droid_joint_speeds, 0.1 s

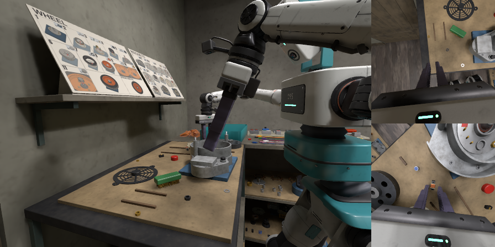R joints 112 53 -114 98 -78 82 95, 475 -297 921, 0 0 -100, 80 60 0, 30. L joints 106 75 -77 121 -85 95 -140, 428 320 1063, 37 -5 -93, -14 -99 0, 17. Torso joints 327. Base. Camera 413 709 1153, 18 -98 -11, -98 -18 -3

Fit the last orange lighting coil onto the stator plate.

[-0.01, 0.00, -0.01, 0.03, -0.02, -0.02, 0.03, 0.77, 0.00, 0.01, 0.00, 0.00, 0.00, 0.00, 0.00, 0.87, 0.000, 0.000, 0.000, 0.00]
